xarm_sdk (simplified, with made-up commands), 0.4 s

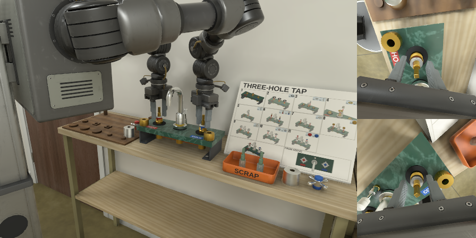R 533 -102 113, 0 0 -100, -15 -99 0, 43. L 464 89 113, 0 0 -100, 100 -1 0, 43. Base. Camera -148 -742 434, 62 72 -31, 76 -65 1
right.set_servo_cartesian([532.9, -102.3, 112.8, 180.0, 0.1, -8.6])
right.set_gripper_position(333)
left.set_servo_cartesian([464.0, 88.6, 112.5, 179.9, 0.0, 89.7])
left.set_gripper_position(334)
base.move(0.0, 0.0, 0.0)

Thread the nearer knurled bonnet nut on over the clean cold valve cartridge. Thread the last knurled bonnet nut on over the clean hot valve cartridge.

right.set_servo_cartesian([532.6, -102.3, 131.5, 180.0, 0.1, -8.6])
left.set_servo_cartesian([463.3, 88.5, 131.0, 179.9, -0.1, 89.7])
left.set_gripper_position(333)
